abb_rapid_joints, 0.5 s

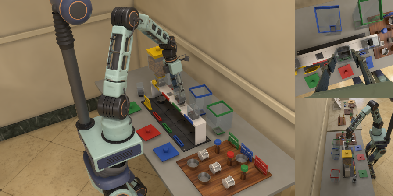R joints -42 25 -13 110 -7 43 35, 456 194 985, 13 -13 -98, -1 -99 13, 55. Torso joints 391. Base. Camera -274 -1068 1945, 33 76 -57, 89 -44 -8
MoveAbsJ [-41.7,24.7,-13.3,110.2,-7.2,43.1,35.2], vmax, fine, tool0;
g_MoveTo 54.9;
Set_torso [390.6];
Set_base [0.0,0.0,0.0];

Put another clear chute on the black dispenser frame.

MoveAbsJ [-41.7,25.8,-13.3,110.5,-7.0,41.8,35.8], vmax, fine, tool0;
g_MoveTo 49.5;
Set_base [-0.2,0.0,0.0];
